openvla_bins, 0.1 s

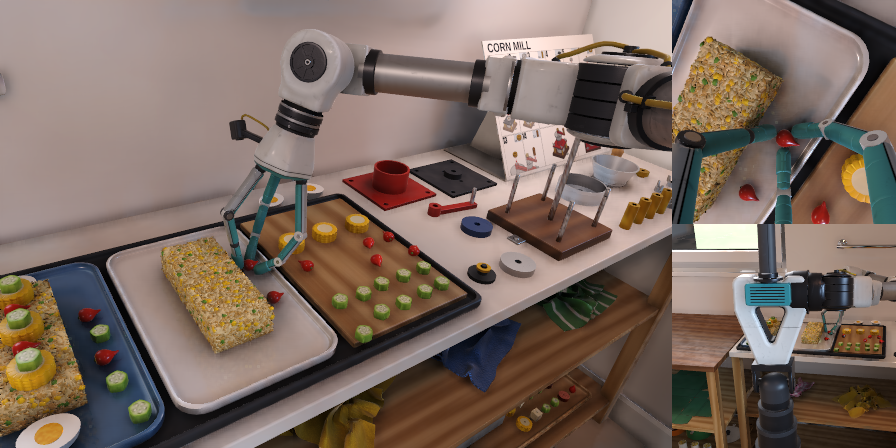R -124 55 735, -35 88 31, 74 6 67, 19, tips 0 -16 200, 14 8 198, -14 7 198. Camera 458, 9 -86 -51

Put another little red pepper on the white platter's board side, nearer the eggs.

129 124 126 128 128 128 34 128 128 128 129 128 128 128 128 128
